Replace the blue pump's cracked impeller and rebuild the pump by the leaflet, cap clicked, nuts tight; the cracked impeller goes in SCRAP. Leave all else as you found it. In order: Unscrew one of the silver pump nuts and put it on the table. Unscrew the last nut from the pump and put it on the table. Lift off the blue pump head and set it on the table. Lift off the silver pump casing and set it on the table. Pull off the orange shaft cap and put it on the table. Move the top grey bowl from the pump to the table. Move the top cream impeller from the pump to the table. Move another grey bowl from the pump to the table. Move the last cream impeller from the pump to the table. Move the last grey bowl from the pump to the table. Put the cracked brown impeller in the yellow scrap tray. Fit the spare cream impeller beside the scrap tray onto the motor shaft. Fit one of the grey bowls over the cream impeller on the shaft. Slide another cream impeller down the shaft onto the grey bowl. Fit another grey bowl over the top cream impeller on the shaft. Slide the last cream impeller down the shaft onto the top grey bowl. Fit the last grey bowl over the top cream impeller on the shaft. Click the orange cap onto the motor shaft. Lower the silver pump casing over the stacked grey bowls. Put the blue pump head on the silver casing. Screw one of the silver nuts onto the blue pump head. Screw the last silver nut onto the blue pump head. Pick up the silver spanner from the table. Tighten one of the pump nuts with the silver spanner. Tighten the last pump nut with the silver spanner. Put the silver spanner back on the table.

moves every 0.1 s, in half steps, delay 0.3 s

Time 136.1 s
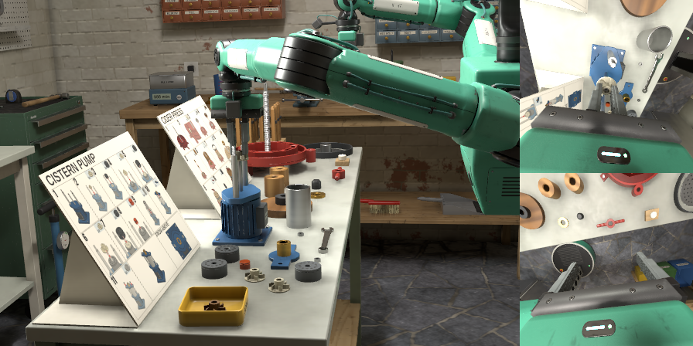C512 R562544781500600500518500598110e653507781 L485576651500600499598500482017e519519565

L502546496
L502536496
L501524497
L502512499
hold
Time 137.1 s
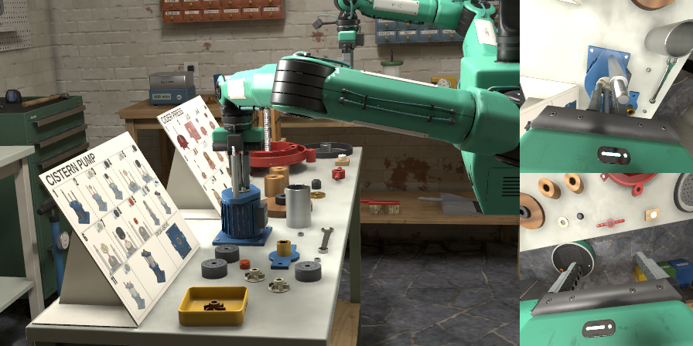C512 R562544781500600500518500598110e653507781 L485592651500600499598500482017e517526564

hold
L502488499e503490505
L502472499
L502446499
L502420496
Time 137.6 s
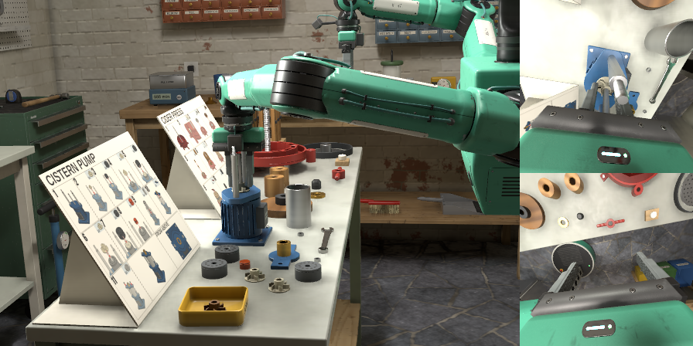C512 R562544781500600500518500598110e653507781 L485591651500600499598500482032e518526564

L502402496500500500504
L504392495
L512404478500500500530
L527430445
L539462415e516476417
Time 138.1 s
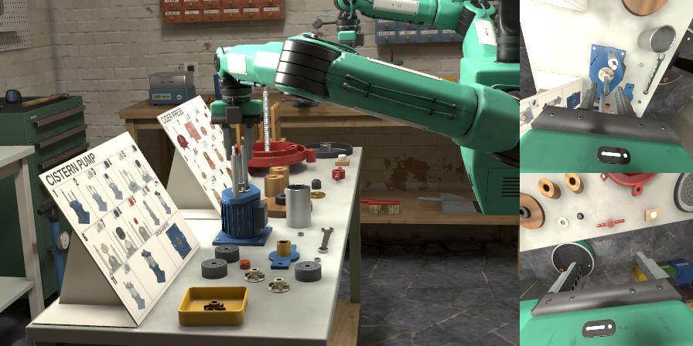C512 R562544781500600500518500598110e653507781 L485571651500600499598500482036e521516565

L546490400e520486400
L547516402500500500500
L546542408
L542560417
L538574422
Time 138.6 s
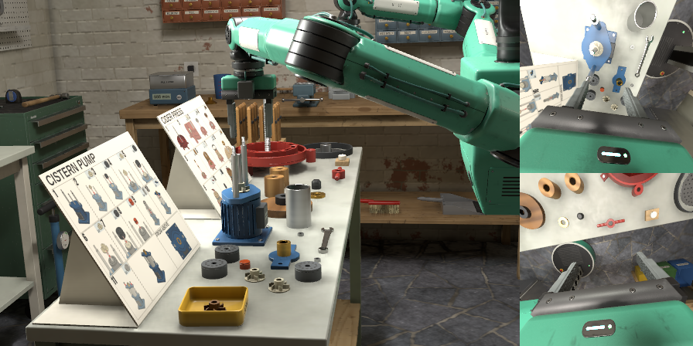C512 R562544781500600500518500598110e653507781 L495562632499600499598501483066e526511544

L536578426
L536580426
L536578426500500500500e523538431
L534578427e527536434
L535578428e528542435
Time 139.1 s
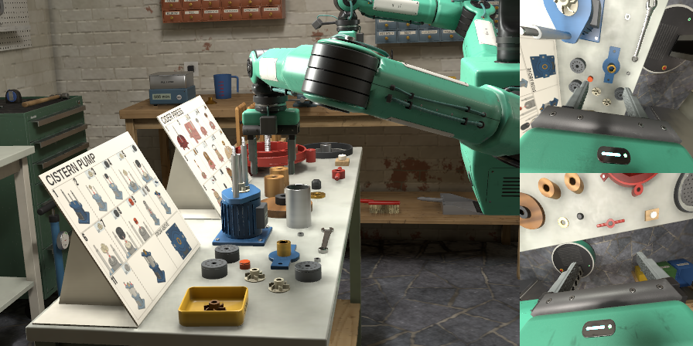C512 R562544781500600500518500598110e653507781 L505581612500600499598500482066e531521522

L535578428e531544436
L534576429e534538441
L532570435
L526556448
L519538462
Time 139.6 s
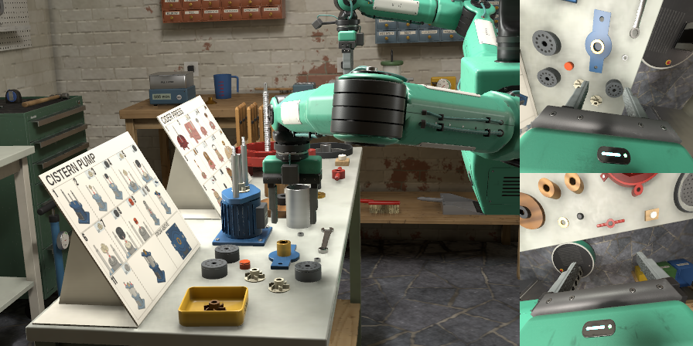C512 R562544781500600500518500598110e653507781 L515602593500600499598500482066e540531505

L511522476
hold
hold
L502498499
hold
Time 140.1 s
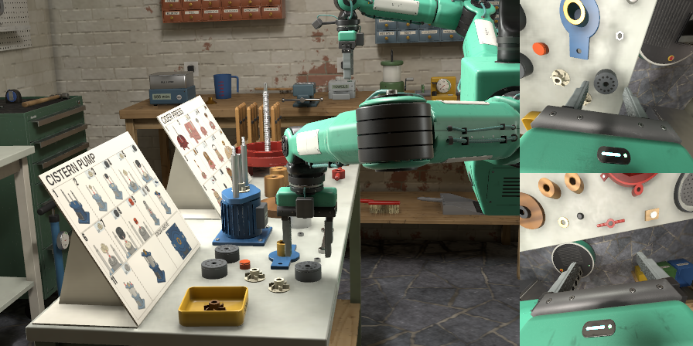C512 R562544781500600500518500598110e653507781 L519612585500600499598500482066e545536498

L502506499
L500518500
L499530498
L501536497
L501532497
L502524499
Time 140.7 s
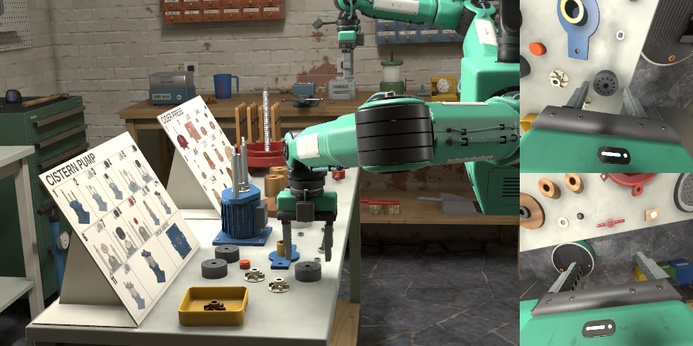C512 R562544781500600500518500598110e653507781 L519615585500600499598500482066e544538498

L502514499
hold
hold
L503498498501500502460
L503498498501500502460
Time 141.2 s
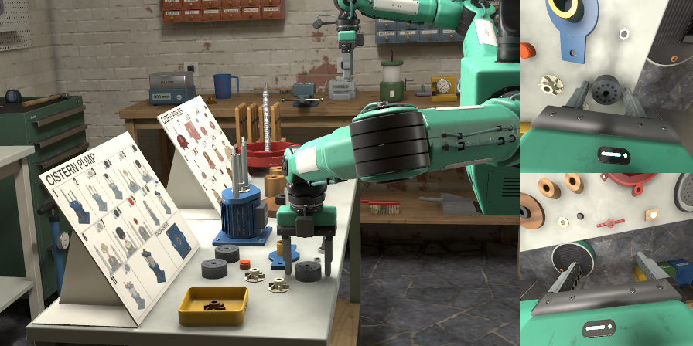C512 R562544781500600500518500598110e653507781 L519621585500600499598500482066e543540499

L502498499500500500460
L500500500500500500490
L500500500500500500490
L502498499500500500490
hold
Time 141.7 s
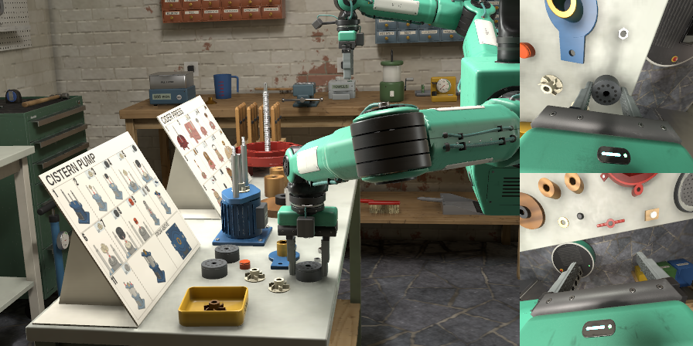C512 R562544781500600500518500598110e653507781 L519621585500600499598500482051e544540499

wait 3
L502480499
L499460503e501478502
L493438519e491470515
L484424538e478462533
L474418556e467458549
L469416567e462458559
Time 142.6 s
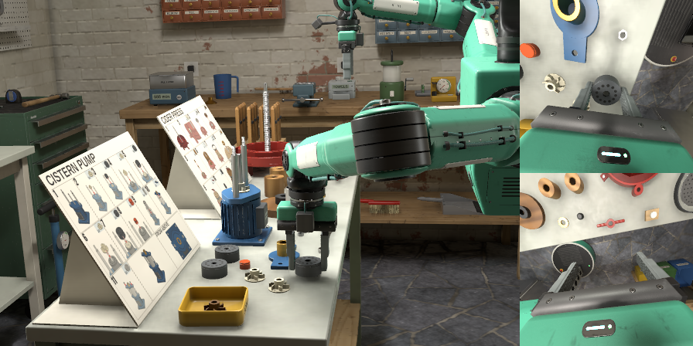C512 R562544781500600500518500598110e653507781 L518615586499600499598500482051e543537500

L468416570e464456563
L469418571
L469418571
L466418571502500499500
L466418571
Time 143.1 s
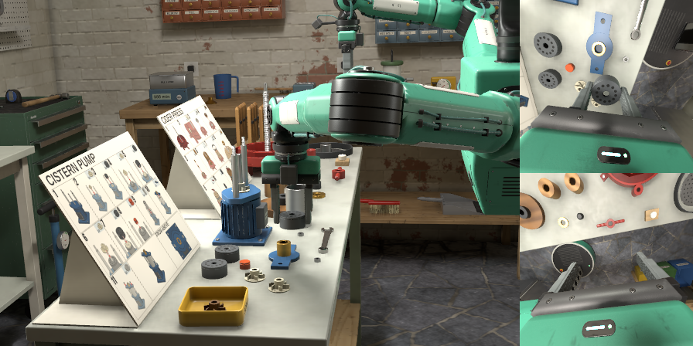C512 R562544781500600500518500598110e653507781 L510594602500600499598500482051e534525515

L468418570e480460574
L468418570e484458576
L468420570e486462580
L467430575
L462440583
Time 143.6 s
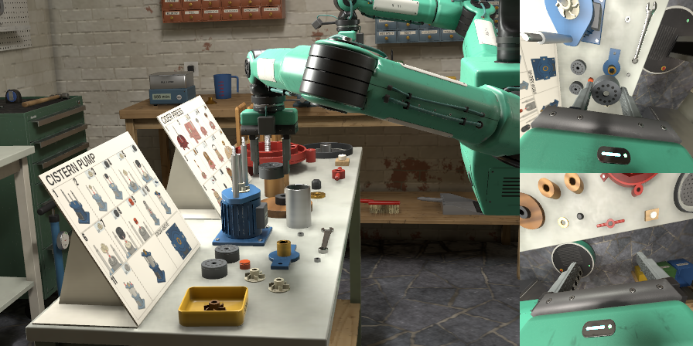C512 R562544781500600500518500598110e653507781 L501573621500600499598500482051e528515534

L457464590
L456488591
L466522571
L478546544
L490554518
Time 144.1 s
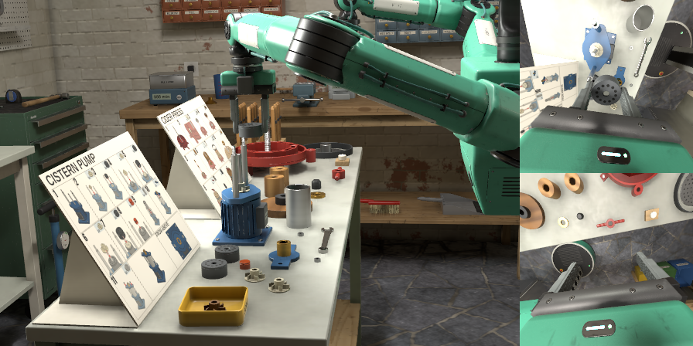C512 R562544781500600500518500598110e653507781 L490558643500600499598500483051e523510559

L498542501
L502522496
hold
hold
hold
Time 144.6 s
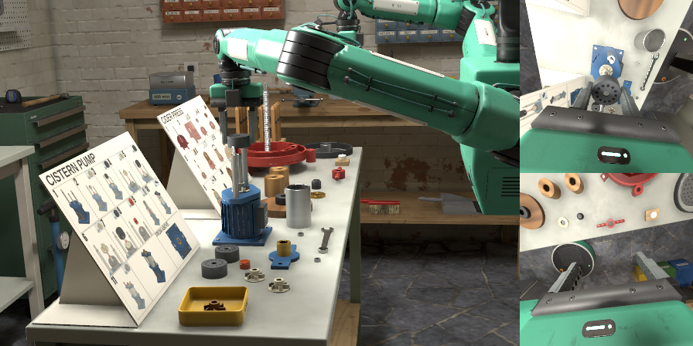C512 R562544781500600500518500598110e653507781 L485569651500600499598500482051e521516565

L501514497
L500528496e497510502
L500534496
L501528497
L503522498
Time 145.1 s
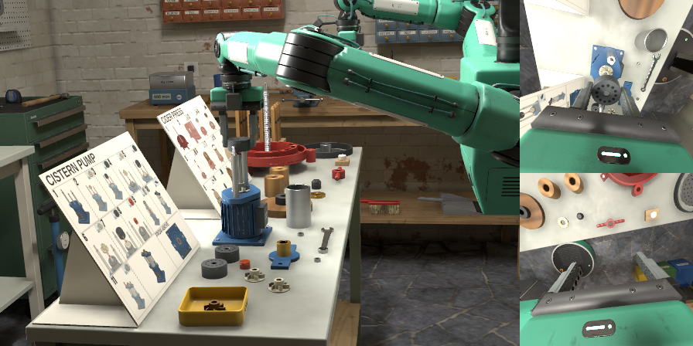C512 R562544781500600500518500598110e653507781 L485571652500600499598500482051e520517565

L502516496
L502516496
L502522499
L502534499
L501544497
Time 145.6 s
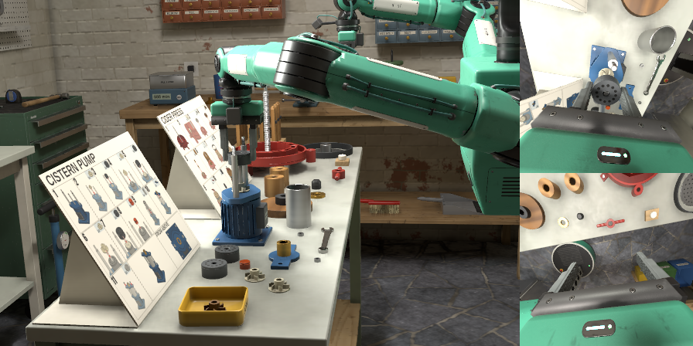C512 R562544781500600500518500598110e653507781 L485578651500600499598500482051e519519564

L501550497
L501546497
L501536497
L502524499
hold
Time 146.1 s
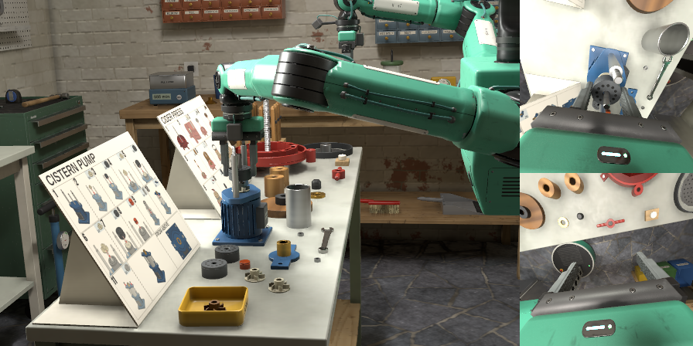C512 R562544781500600500518500598110e653507781 L485588651500600499598500482051e518525564

hold
L501500497
hold
L501500497498500501515
hold
hold
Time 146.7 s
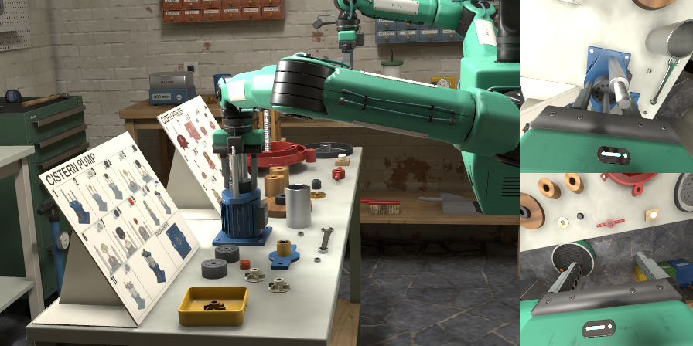C512 R562544781500600500518500598110e653507781 L485593651499600499598500482051e517527564

hold
L503494498
L503480498
L502462499
L501436497
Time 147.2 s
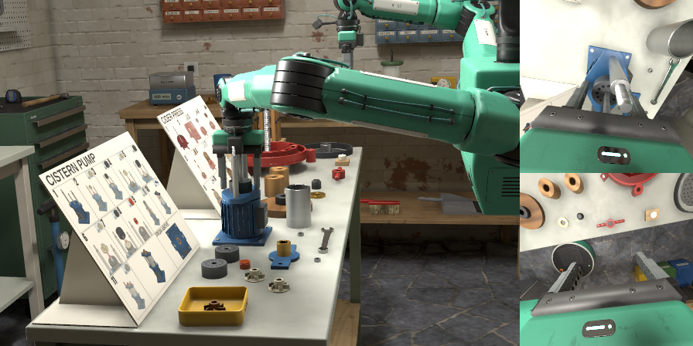C512 R562544781500600500518500598110e653507781 L485593651499600499598501482066e517527565

L502416496e512458504
L502400496
L505398492500500500470
L509410469
L516432438502500499466
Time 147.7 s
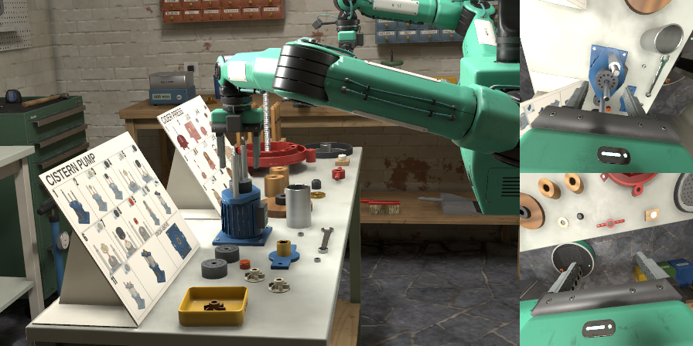C512 R562544781500600500518500598110e654507781 L485576651499600499598501482066e520518565

L519460410
L522486396
L522514396e518506404
L524534402e518514408
L522554411e516526417
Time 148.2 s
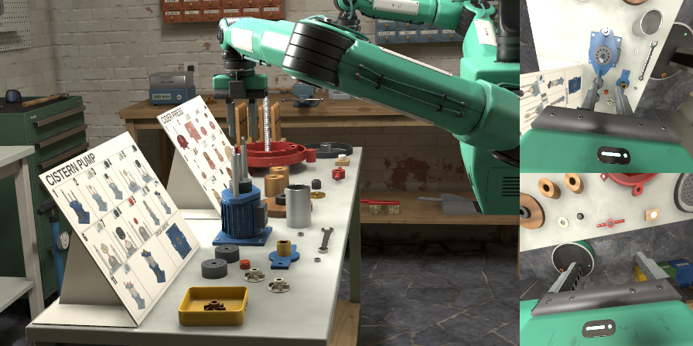C512 R562544781500600500518500598110e653507781 L489561635499600500598501482032e524512548

L520564415
L517570418
L519570417
L520572419
L520570419
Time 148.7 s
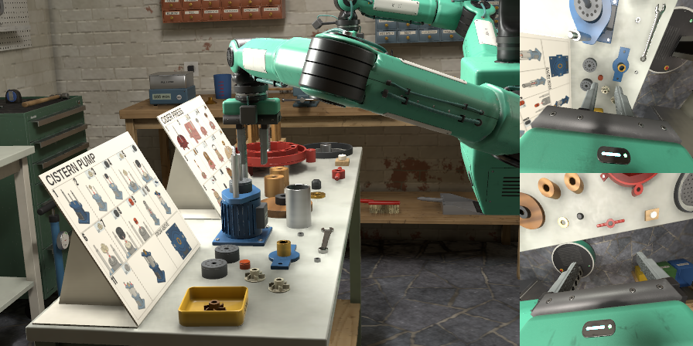C512 R562544781500600500518500598110e653507781 L494575612499600500598500482032e530519525

L518570420e532536435
L517570418e536534437
L517570418e539536438
L518570420
L518564427
